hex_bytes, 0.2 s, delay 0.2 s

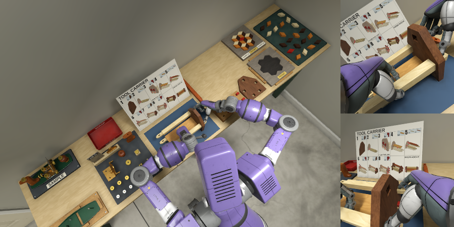R 82 1246 475, -49 77 -40, -58 5 81, 61, tips 15 -5 124, 15 99 125, 6 44 74, -10 40 66. L 2 1263 347, 11 99 -1, 53 -7 -85, 18, tips 17 -32 125, 23 -66 124, 4 -64 124, -10 -40 66. Base. Camera 1349, -7 93 36, 100 8 0

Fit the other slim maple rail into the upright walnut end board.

7F87FB80F7C68237E961080080080080C7FA7FD8008008008008008007FB7FF80E7FF816800F80800800800800800800800800800800800800800800800
